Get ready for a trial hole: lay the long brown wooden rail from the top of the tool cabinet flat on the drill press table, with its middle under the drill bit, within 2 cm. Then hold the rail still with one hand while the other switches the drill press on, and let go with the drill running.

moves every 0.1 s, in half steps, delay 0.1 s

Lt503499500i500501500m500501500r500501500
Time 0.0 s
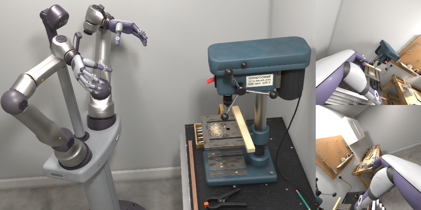C534 R429688581588545485486495401106t516488636i528615637m506616638r482616634 L451687657527538411406491468106t517512636i528385637m505384638r482384634

Lt498495501i500497499m500512501r501509502
Lt496483503i499510503r501512502
Lt497473503i499512503m500512501r501512502
Lt499476502i499508502m500512500r501512501
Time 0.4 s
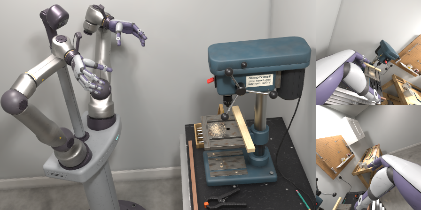C534 R429688581588545485486495401106t516488636i528615637m505616638r482616634 L451687657527538411406491468092t514501638i528390639m505395639r483394636

Lt501482500i500503501m500512500r501512501
Lt501488499i500505501m500512499r501512500
Lt502491498i500503500m500511499r501512500
Lt501494498i500500499m500509499r501512499
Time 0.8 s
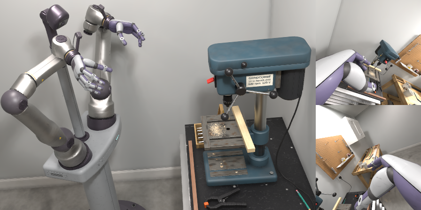C534 R429688581588545485486495401106t516488636i528615637m505616638r482616634 L451687657527538411406491468056t515477639i527398641m506410638r485409637

Lt501496499i500501500r501512498
Li499506501r501512498
Li499507501r501511497
Li500503500r501511497
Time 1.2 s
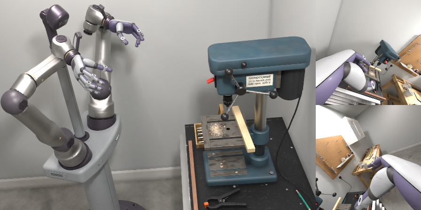C534 R429688581588545485486495401106t516488636i528615637m506616638r482616634 L451687657527538411406491468046t517472637i527402641m506417638r486425635

Li500501500r501511496
Rt508504502i500504499m500501500 Li500502500r501511496
Rt541529501i502517492m500512499r500505499 Lr501510495
Rt563562485i503527485m500527494r498516494 Lr501510495
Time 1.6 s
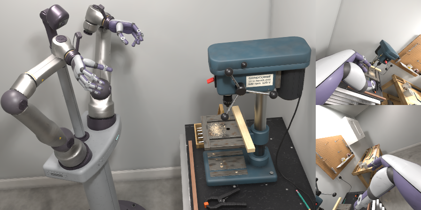C534 R429688580588545485486495401106t523491637i529617636m506617638r482616634 L451687657527538411406491468044t517471637i526405641m505417638r487439630

Rt553588463i504536472m500541482r497526488 Li500502500r501510494
Rt509593449i503525478m500538477r496535478 Lr501509495
Rt482564462m500520486r497526480 Lr501508496
Ri500504496m500508492r499510491 Lr501507496
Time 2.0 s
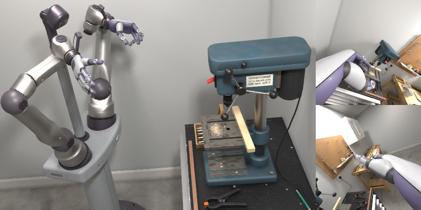C534 R429688580588545485486495401048t583594592i533655610m506663618r479651616 L451687657527538411406491468042t517471637i526407641m506417638r488452623

Rt488509496i500497503m500503497r500501499 Li500501499r501507496
Rt495493506i497472523m500484512r501491508
Rt491477513i493436534m500422526r505445524 Li500502500r500502499
Rt481461512i491413523m500388501r509397506 Li500504500
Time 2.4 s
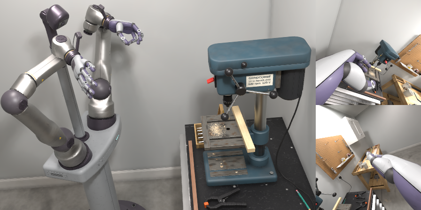C534 R429688580588545485486495401024t563607589i531639624m506654625r479649618 L451687657527538411406491468042t517471637i526408640m505417638r489459618

Rt469453500i493430506m500400467r509395468 Li500504499
Rt471462494i497463497r505435454 Li500502499
Rt482478494 Li500503499
Rt491492495i500497499m500495492r500495488 Li500504499
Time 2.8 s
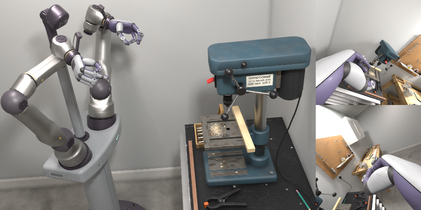C534 R429688581588545485486495401000t531554594i523559639m505539604r489533595 L451687657527538411406491468040t517471637i526412639m505417638r489459618

Rt496497496m500498496 Li500504499
Rt497497497i500494498 L504508495502500499500i500504499
L508518486504502500500
L513534475509502499500
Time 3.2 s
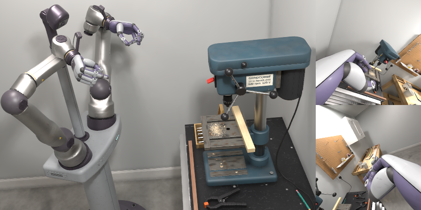C534 R429688581588545485486495401000t524549589i523553637m506536599r489531589 L451688656527538412406492468038t517471637i525418638m506417638r489459619

L519548467513502499500
L526562455518504498500
L529570449520504497500
L532578445520504497500
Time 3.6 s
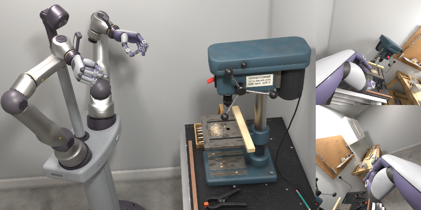C534 R429688581588545485486495401000t524549588i522551637m505536599r489531589 L456700648525548416405497470037t517471637i525418638m505417638r489459619

L533580444521504499500
L533580444522504498500
L532580442522504498500
L532580442521506496500
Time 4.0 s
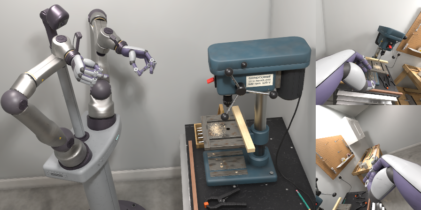C534 R429688581588545485486495401000t524549588i522551637m505536599r489531589 L463718636523561424404503473037t517471637i525418638m505417638r489459619

L532580442521506496500
L532580442522504498500
L531578443520504497500
L532580442520504497500
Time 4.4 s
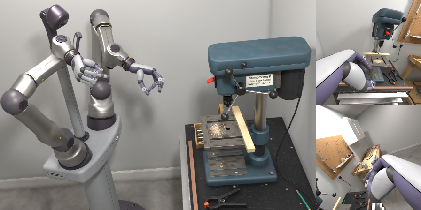C534 R429688581588545485485495401000t524549588i522551637m505536599r489531589 L470736623522572435403509478037t517471637i525418638m505417638r489459619

L533582444522504498500
L533580447521504496500
L534582448521506496500
L536584452520506497500
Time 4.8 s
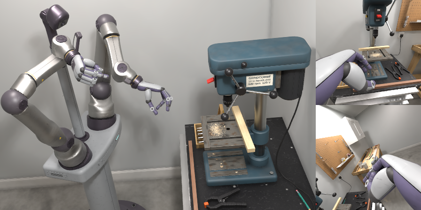C534 R429688581588545485485495401000t524549588i522551637m505536599r489531589 L478755611521582447402514483037t517471637i525418638m505417638r489459619

L538584455520504497500
L537586458521504496500
L537586461521504496500
L537586465520504497500
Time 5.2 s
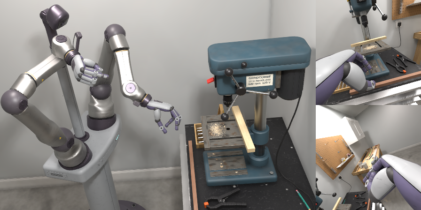C534 R429688580588545485485495401000t524549588i522551637m505536599r489531589 L486774602521589460402518490037t517471637i525418638m506417638r489459619

L540590466522506498500
L538586469520506497500
L532574475517504497500
L527560483515502498500
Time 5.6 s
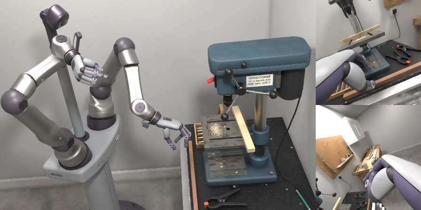C534 R429688581588545485485495401000t524549588i522551637m505536599r489531589 L494793595521594474402521496037t517471637i525418638m506417638r489459619

L520546487511502498500
L514530492506502499500
L508518495
L503508498502500499500
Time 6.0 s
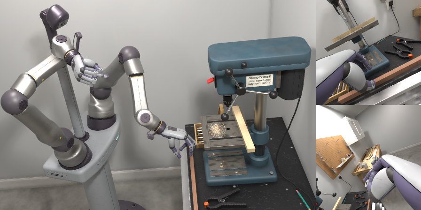C534 R429688581588545485486495401000t524549588i522551637m506536599r489531589 L498802593522596480402522500037t517471637i525418638m505417638r489459619

hold
L500500500
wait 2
L502506499
L506518494
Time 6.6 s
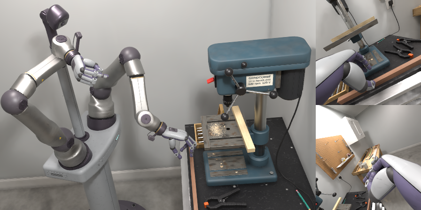C534 R429688580588545485486495401000t524549588i522551637m506536599r489531589 L499803593522596481403523500037t517471637i525418638m506417638r489459619

L511532491
L516542488
L517550485500502500500
L517556485
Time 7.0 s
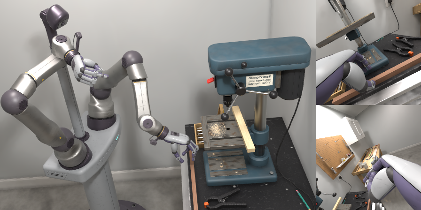C534 R429688581588545485486495401000t524549588i522551637m505536599r489531589 L501809591522596481403523500037t517471637i525418638m505417638r489459619

L514550489
L511542491
L509532492
L506524494
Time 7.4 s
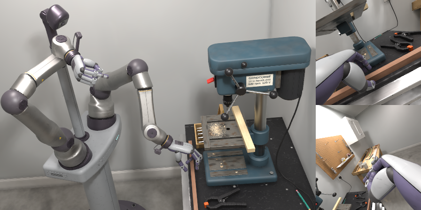C534 R429688581588545485486495401000t524549588i522551637m506536599r489531589 L504820589522596481403522500037t517471637i525418638m506417638r489459619

L503514498
hold
Lr500498502
Lr500497503
Lt500498500i500501500r500496504
Lt500485499i500505501m500505502r499493506
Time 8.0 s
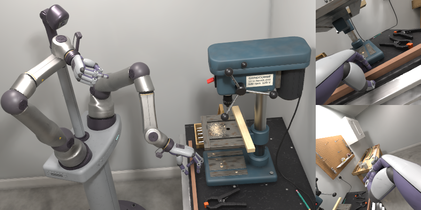C534 R429688581588545485486495401000t524549588i522551637m505536599r489531589 L505824588522596481403523500037t517471637i525418638m506417638r489460618

Lt502478495i499511498m500510498r499491507
Lt503477493i499511497m500511496
Lt504478491i499511497m500511496r499491506
Lt503478491i499511497m500511496
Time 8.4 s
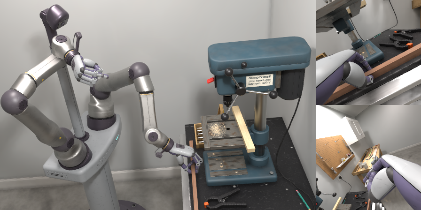C534 R429688581588545485486495401000t524549588i522551637m506536599r489531589 L505823588522596481403523500013t518455635i525425637m506426636r489457620

Lt503477490r500494505
Lt503476487m500511495r500496504
Lt503475486r500498503
Lt503475487r500499503
Lr500499502
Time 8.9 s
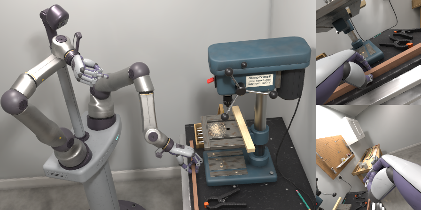C534 R429688581588545485486495401000t524549588i522551637m505536599r489531589 L505824588522596482403523500011t518453634i525425637m505425637r489457621

hold
hold
R504506500502500503500 L498488501
R510512496504500507500 L497470499
R514518496509500511500 L493448500t504476488r500500499
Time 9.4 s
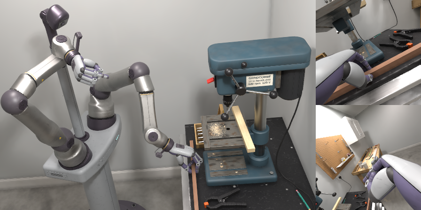C534 R429689580588546485486495401000t524549588i522551637m506536599r489531589 L505823588522596481403522500011t518452634i525425637m505425637r489458621

R518522496511498514500 L486430500497500499500r500499499
R523530495516498518500 L477416500
R526536496520498521500 L469408500r500497502
R527538497522498519500 L472400501498500501500r500496504
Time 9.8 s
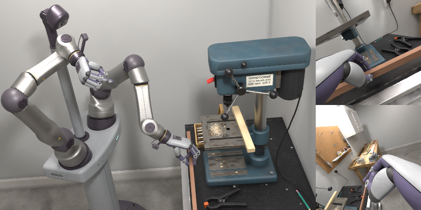C534 R433694579582556490487502401000t524549588i522551637m506536599r489531589 L502809588522595480403523500011t518452634i525424637m505425637r489458619

R527536497522498519500 L478400499r500496504
R526536500523498518500 L486398500
R526536500525500517500 L493396500
R525534503526500515500 L499398498497500499500
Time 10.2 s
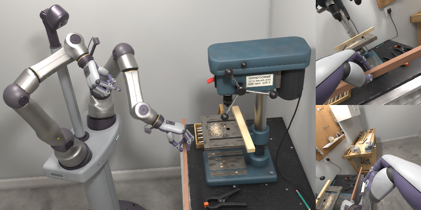C534 R439703580573569502486518403000t524549588i522551637m505536599r489531589 L497787588522595480403522500011t518452634i525424637m506424637r489457621

R527534505527498514500 L503398501
R527530505527498514500 L516400511
R527528509528500511500 L533412522
R528524511530500510500 L553436540497500499500
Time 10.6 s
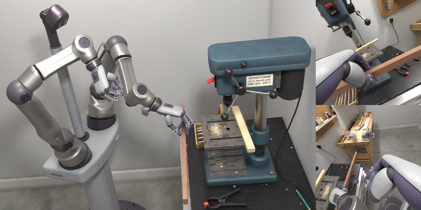C534 R444711581565574518484536408000t524549588i522551637m506536599r489531589 L498764589522595479403522500011t518452634i525424637m505424637r489457621

R530522510530500507500 L571464553
R532520510529500505500 L580486561
R530516510525502503500 L578500557
R527512509524502501500 L574506555497500499500
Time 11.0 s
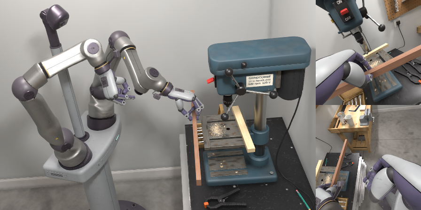C534 R450716584560572535481555418000t524549588i522551637m506536599r489531589 L512755600522595478403522500011t518452634i525424638m505424637r489457621

R523508507520502502500 L563504548
R518504506514502500500 L547502537
R512504504509502499500 L533502526
R508502502507500500500 L521500515
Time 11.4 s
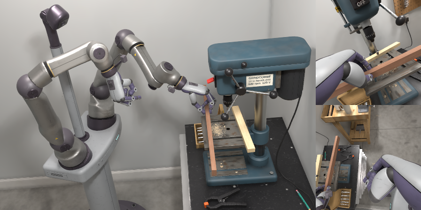C534 R456718586560567544479566428000t524549588i522551637m505536599r489531589 L526756610522595478403522500011t518452634i525424638m505424637r489457621

R506502501504500500500 L514500510
hold
hold
hold
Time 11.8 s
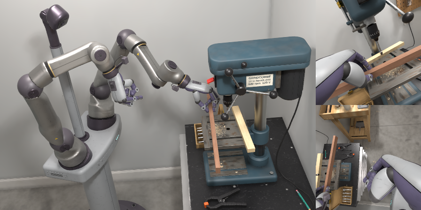C534 R457718587561565546480569431000t524549588i522551637m506536599r489531589 L529757613522595478403523500011t518452634i525424638m505424637r489457621

R513500506506500499500 L507504500
R527500514512502497500 L516508499500498500500
R546502521518504496500 L523512500
R558500525524504492500 L528512499500498500500
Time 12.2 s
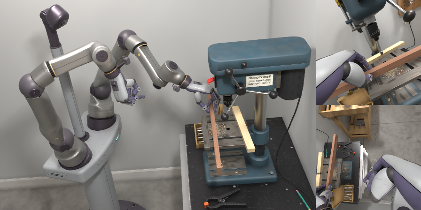C534 R460718588562562549480572434000t524549588i522551637m506536599r489531589 L531758613522595478403523499011t518452634i525424638m505424637r489457621

R574500527529506489500 L531510500502498499500
R581498525533508489500 L528504499502498499500
R588496520535510488500 L528504499500498500500
R588494513534510486500 L523502500
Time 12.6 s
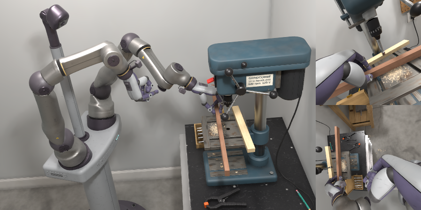C534 R475717594568546557482586451000t524549588i522551637m505536599r489531589 L537760613522595480403523498011t518452634i525424638m505424637r489457621

R587494507533512484500 L521500499
R585494501533514484500 L521498499
R585494492532516483500 L519498500
R585494485530518484500 L516502499
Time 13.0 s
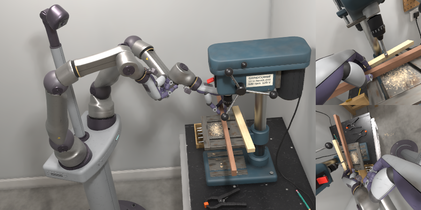C534 R495715597577524560489596476000t524549588i522551637m505536599r489531589 L542760613522595480403522498011t518452634i525424638m505424637r489457621

R575494481528516485500 L512506500
R563496480524514485500 L507508500
R549498481517512489500 L506510501
R535498485512510493500 L503510501
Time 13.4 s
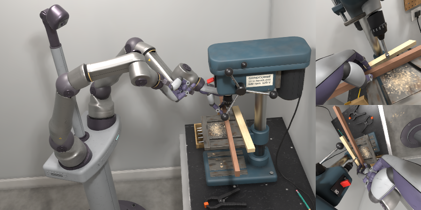C534 R513713592585503553499600497000t524549588i522551637m506536599r489531589 L545762613523595480403523498011t518452634i525424638m505424637r489457621

R522498491508506495500 L500508500
R510500494505504497500 L499504498
R505500497 L500502500
hold
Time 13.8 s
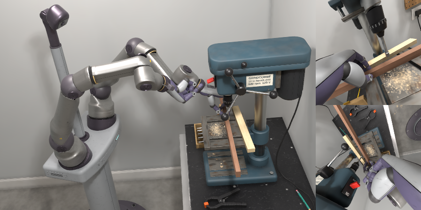C534 R518712590588496548503600504000t524549588i522551637m505536599r489531589 L545763613523595480403523498011t518452634i525424638m505424637r489457621

hold
hold
L500504500
L499506498
hold
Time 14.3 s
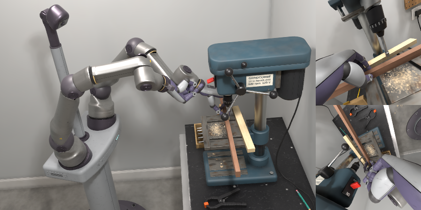C534 R518712590588495548503600504000t524549588i522551637m505536599r489531589 L545764613523595480403523498011t518452634i525424637m506424637r489457621

L500506500
hold
hold
R514504503
R529508505
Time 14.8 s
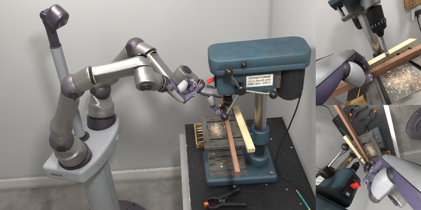C534 R519712590588495548503600504000t524549588i522551637m505536599r489531589 L545764613523595480403523498011t518452634i525424637m506424637r489457621

R536510508
R533504508
R523492507
R512480504
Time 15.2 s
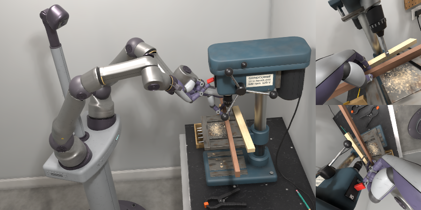C534 R526714592588496548503600504000t524549588i522551637m505536599r489531589 L545764613523595480403523498011t518452634i525424637m505424637r489457621

R503474501
R502474499
R500470500i500499500
R500472500i499494498
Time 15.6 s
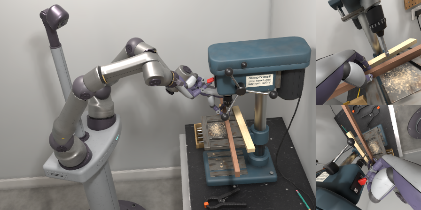C534 R527709592588496548502600504000t524549588i523558639m506536599r489531589 L545764613523595480403523498011t518452634i525424637m506424637r489457621

R500480500i499491497
Ri499494498
hold
hold
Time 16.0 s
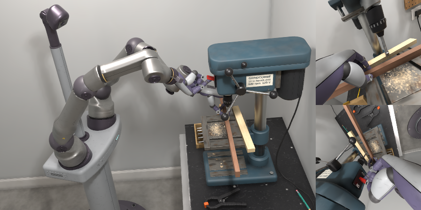C534 R526706592588496548502600504000t524548588i523558639m506536599r489531589 L545764613523595480403523498011t518452634i525424637m506424637r489457621

Ri499492497
Ri499491497 Lt501501498i501494500m500493500r501508493
Ri499490497 Lt502509499m500494499
Ri499489496 Lt503508499i501494500m500494499
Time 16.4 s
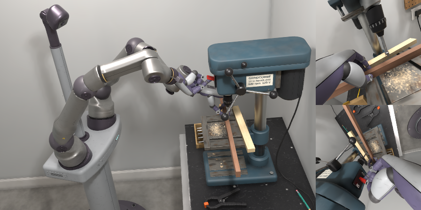C534 R526706592588496548502600504000t524548588i523558639m506536599r489531589 L545764613523595480403523498015t519452633i525421638m506421637r489461618

Ri499488496 L500502500t501513501m500496500
Ri499487495 Lt498511503i500501500m500500501r500501499
Lt497508503
Ri499486495 Lt497504502m500502501
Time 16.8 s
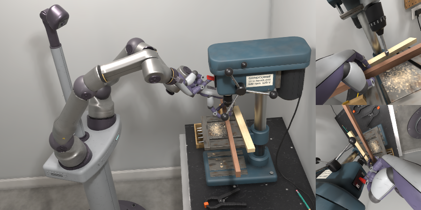C534 R527706592588496548502600504000t524548588i523557639m506536599r489531589 L545765613523595480403523498033t519467635i525418638m506417637r489465614

Lt498501501
Ri499485494 Lt499500501m500501501
Ri499484493 Lt499500501
hold
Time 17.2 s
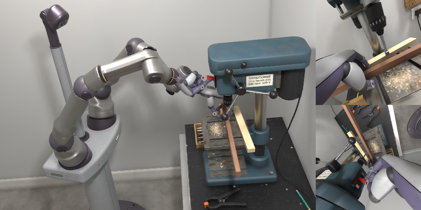C534 R527707592588496548502600504000t524548588i523555638m505536599r489531589 L545765613523595480403523498034t517469636i525419637m506419638r489465614

Ri499483493
Ri499484493 Lt500501500
Ri499482492
L500498500
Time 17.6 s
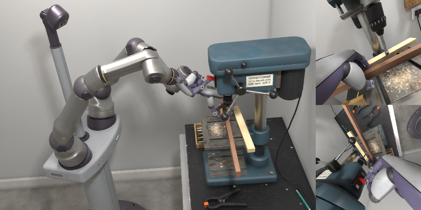C534 R527707592588496548502600504000t524548588i523554638m506536599r489531589 L545764613523595480403523498034t517469637i525419637m505419638r489465614

R492492498i499482492 L500488500
R481494493i498481492 L497472499
R464498485 L488452503
R453502478i499483492 L476440510
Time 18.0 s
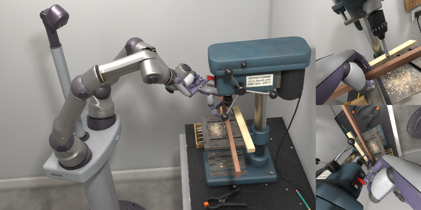C534 R524707591588496548502600504000t524548588i522550636m505536599r489531589 L544760613523595479403523498034t516470637i525419637m505419638r489465614

R437504471i499486493 L449446525
R430516468i500499500 L423464536
R423508461i500503501 L408474541
R424504458i500504502 L403478544501500502500
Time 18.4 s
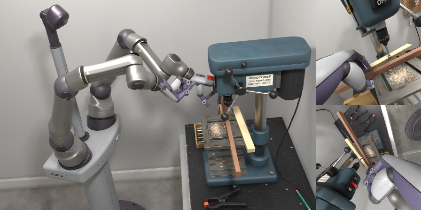C534 R510707584588495547504600504000t523547589i522545634m505536599r489531589 L531750619523595479403523498034t516470637i525419637m505419638r489465614

R426502457i500503501 L404480543
R430502459i500503501 L406480542
R440500464i500503501 L416482539
R450500470 L429486533
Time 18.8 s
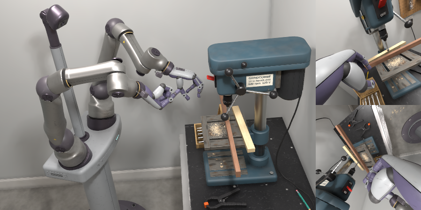C534 R494708575588495548503600504000t524548588i522550636m506536599r489531589 L511745628523595479403523498034t516470637i525419637m506419638r489466614

R463502478 L448490523
R474500485 L465492515
R487500491 L480496510
hold
